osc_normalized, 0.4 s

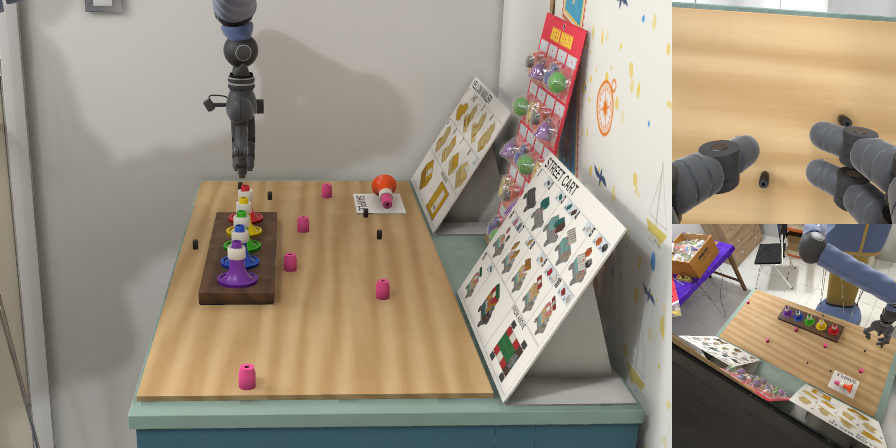R 715 226 87, 0 1 -100, 22 97 1, 35, tips 0 -30 176, 15 28 178, -15 28 178. Base. Camera 316 -2031 695, 25 92 -31, 96 -26 1

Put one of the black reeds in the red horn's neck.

[0.054, 0.305, -0.125, -0.013, 0.003, 0.000, 0.53, 0.000, 0.000, 0.000, 0.000, 0.000, 0.000, 0.000, 0.000, 0.000, 0.000, 0.000, 0.000]
